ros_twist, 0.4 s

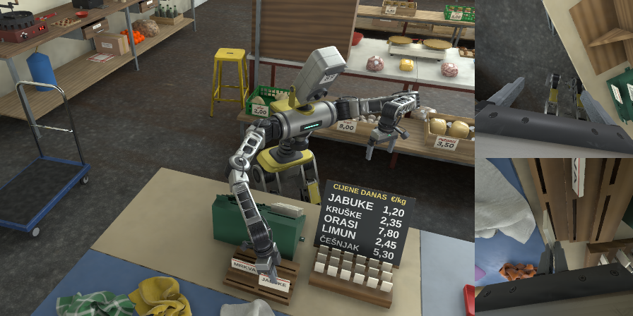R 591 -460 104, 29 18 -94, -71 70 -9, 5. L 358 188 297, 0 0 -100, 0 -100 0, 110. Base. Camera 1273 -933 1235, -73 35 -59, 44 90 0

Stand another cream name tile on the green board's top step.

right_twist: {linear: {x: -0.086, y: 0.069, z: 0.205}, angular: {x: 0.01, y: 0.05, z: 1.44}}
right_gripper: {position: 0.000}
left_twist: {linear: {x: 0.000, y: 0.000, z: 0.000}, angular: {x: 0.00, y: 0.00, z: 0.00}}
left_gripper: {position: 0.110}
cmd_vel: {linear: {x: 0.000, y: 0.000}, angular: {z: 0.000}}
